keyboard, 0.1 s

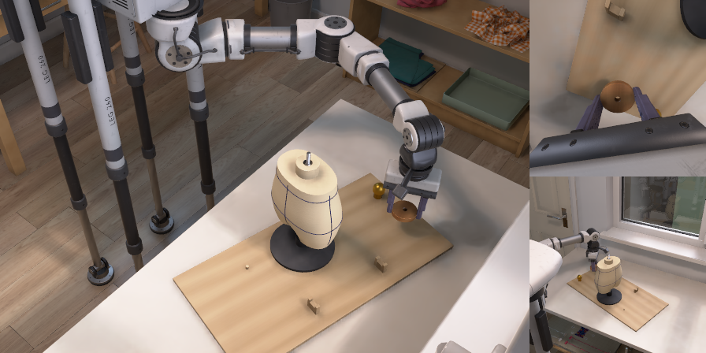R 311 1047 930, 0 100 0, -96 0 30, 53. Base. Camera 1121, 0 71 70, 100 0 0

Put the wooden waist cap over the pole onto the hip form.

> a6 r22 s2 q3 x8
